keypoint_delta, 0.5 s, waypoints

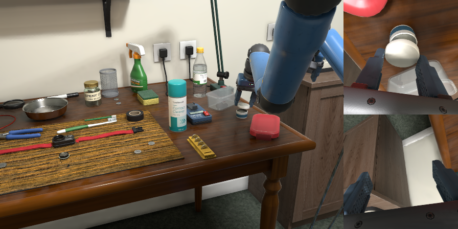R 482 370 1222, 0 90 44, -100 0 -1, 94. L 278 474 1247, -12 94 31, -99 -14 2, 50. Camera 533, -1 39 92, 100 3 0

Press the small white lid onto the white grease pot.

R500500500 L498517500508502499496500500
